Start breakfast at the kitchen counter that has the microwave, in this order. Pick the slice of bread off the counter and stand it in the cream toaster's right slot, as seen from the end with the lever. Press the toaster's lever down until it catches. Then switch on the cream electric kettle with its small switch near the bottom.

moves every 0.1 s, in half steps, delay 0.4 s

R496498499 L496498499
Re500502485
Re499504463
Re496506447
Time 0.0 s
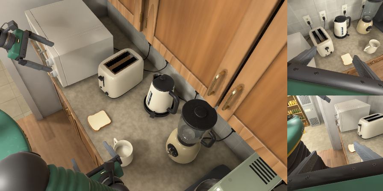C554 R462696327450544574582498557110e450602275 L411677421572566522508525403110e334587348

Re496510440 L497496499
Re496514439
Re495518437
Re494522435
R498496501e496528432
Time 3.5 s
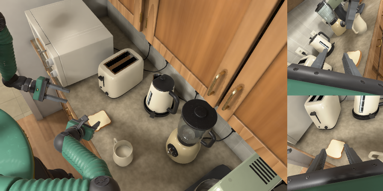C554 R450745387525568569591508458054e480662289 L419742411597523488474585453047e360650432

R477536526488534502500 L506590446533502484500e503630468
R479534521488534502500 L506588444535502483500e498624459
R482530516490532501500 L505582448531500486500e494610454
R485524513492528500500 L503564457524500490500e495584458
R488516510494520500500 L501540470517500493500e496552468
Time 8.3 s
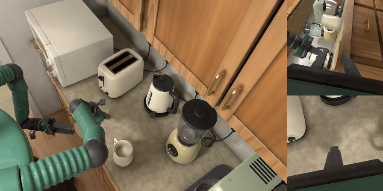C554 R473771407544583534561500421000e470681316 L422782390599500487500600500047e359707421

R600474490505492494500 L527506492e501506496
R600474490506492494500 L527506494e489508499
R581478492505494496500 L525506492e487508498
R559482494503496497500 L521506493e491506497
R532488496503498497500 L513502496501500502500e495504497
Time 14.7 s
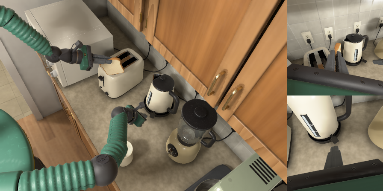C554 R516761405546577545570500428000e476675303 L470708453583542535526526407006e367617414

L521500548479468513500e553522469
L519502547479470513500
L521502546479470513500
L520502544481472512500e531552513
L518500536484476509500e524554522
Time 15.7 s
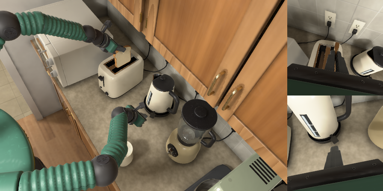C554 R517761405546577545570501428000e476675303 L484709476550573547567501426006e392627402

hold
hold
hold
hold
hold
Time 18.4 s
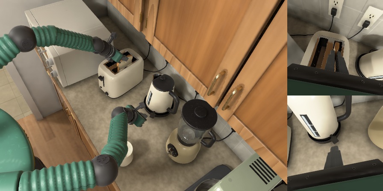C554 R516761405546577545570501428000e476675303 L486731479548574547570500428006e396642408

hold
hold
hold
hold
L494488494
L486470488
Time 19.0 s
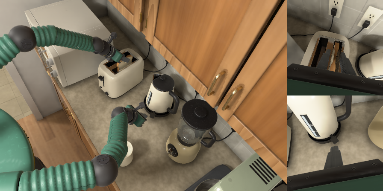C554 R516761405546577545570501428000e476675303 L486731479548574547570500429034e396642408

L485464486
L489478491e483490512
L494492495e480512529
Le478518532
Le480520529
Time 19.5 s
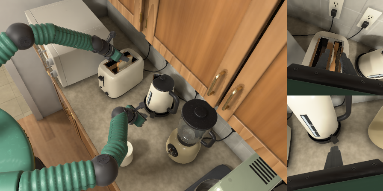C554 R517761405546577545570501428000e476675303 L485727478548574547570500429034e395637407

Le478522530
Le477526532
L489492491499500498466e476510524
L470484476501500497500e476468503
L450480459505500494500e480430481
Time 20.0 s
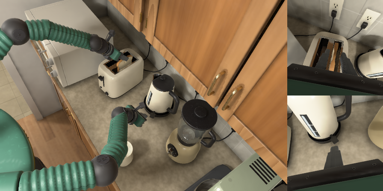C554 R517761405546577545570501428000e476675303 L484726477547574547570501429034e389639413

L432488448506500494500e479422473
L418500439505500494500e462440491
L412508437505500494500
L410512438505500494500
L418516444506500494500
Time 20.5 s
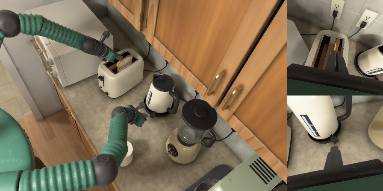C554 R516761405546577545570501428000e477674303 L476723471550571549570500429000e383628413

L431522454505500494500
L457534469503500495500
L481544485
L497548497
L504544505
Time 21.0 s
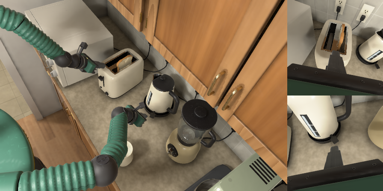C554 R516761405546577545570501428000e476675303 L455727456554566553570500429000e367622418

L503528503
hold
hold
hold
hold
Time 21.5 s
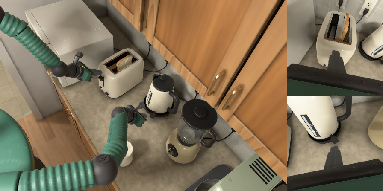C554 R517761405546577545570501428000e476675303 L454738455555565553570500429000e368632424

L503516501502500499500
L506538505
L503554503
L500560500
L497564499
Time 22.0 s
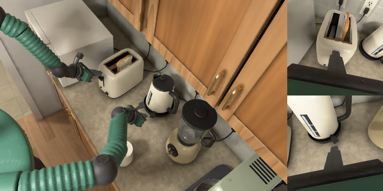C554 R516761404546577545570501428000e476675303 L454739455555565553570500429000e368633424

L497566497
L499560496
L499548498e513546502
L497526499e510524499
L497504497502500499540
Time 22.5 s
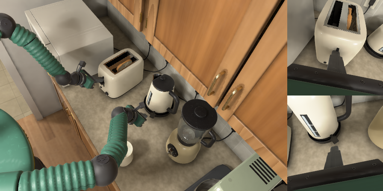C554 R516761405546577545570501428000e476675303 L454758456555564554570500429000e371649428

L491484492500500500540
L488468487498500501540
L473456475500500500540
L455456457500500500528
L443456444
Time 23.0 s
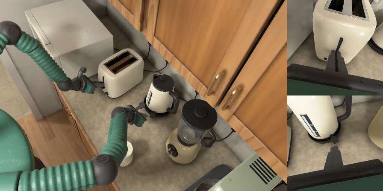C554 R516761405546577545570501428000e476675303 L454762455555564554570500428018e372654429

L440456441
L449464451
L464474465
L482486483
hold
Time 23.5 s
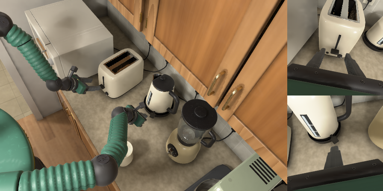C554 R516761405546577545570501428000e476675303 L443751445555564554570500428060e365643429

hold
hold
L499496496
hold
hold
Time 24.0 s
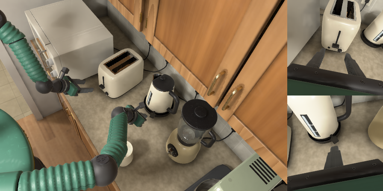C554 R516761405546577545570501428000e476675304 L438748441555564554570500429060e363640429

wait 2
R514504512500496500500
R530512530500492500500 L499496496
R545522545499490498500
R549528552499490498500
R540530542500492500500 L500498500
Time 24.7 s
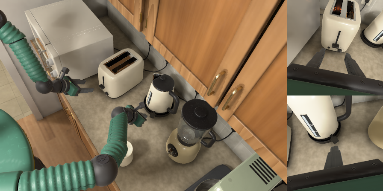C554 R518762406545577545570501429000e476675305 L438748440555564554570500429060e363640429

R525530526500494500500
R511530509501496497500
R502530499
R499528496
R499524496
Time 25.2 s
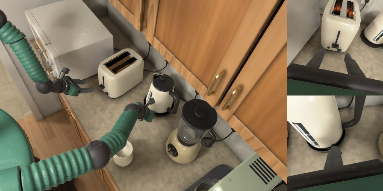C554 R528770417541577548576500435000e467684320 L439748440555564554570500429060e363640429

hold
R497502497
hold
R497500497
hold
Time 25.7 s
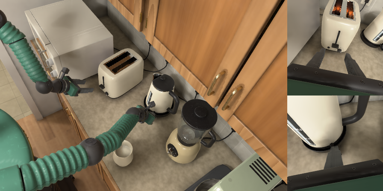C554 R529776417542577549576500435000e463690324 L438748440555564554570500429060e363640429

R497488497
R494468495
R488440487
R476420470e554436437
R461418454500500500540
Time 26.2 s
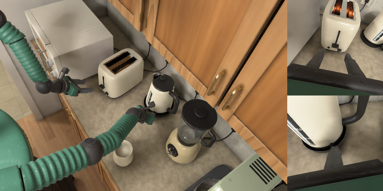C554 R529776417542577549576500435000e463689323 L438748440555564554570500429060e363640429

R448428447501500502540
R447448450499500503540
R456466459499500503540
R469482474498500501532
R486492488
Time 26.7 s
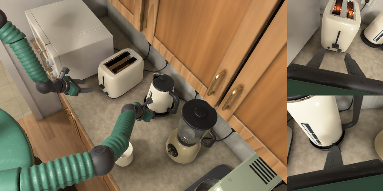C554 R522759410543576549576499435013e475673307 L438748440555564554570500429060e363640429

hold
R497498499501500502500
hold
hold
hold
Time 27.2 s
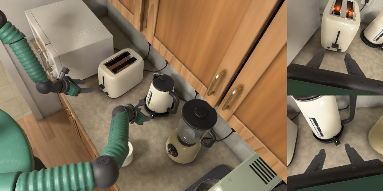C554 R515755404542577548576499435060e478669300 L439748440555564554570500429060e363640429

hold
hold
hold
hold
hold
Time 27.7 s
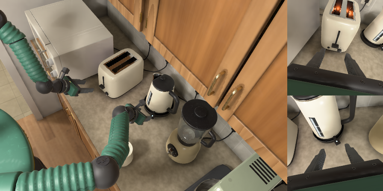C554 R515755404542577549576500435060e478669300 L439748440555564554570500429060e363640429

hold
hold
hold
hold
hold
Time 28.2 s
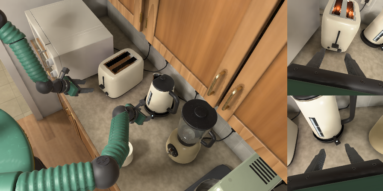C554 R515755404542577549576500435060e478669300 L439748440555564554570500429060e363640429

done
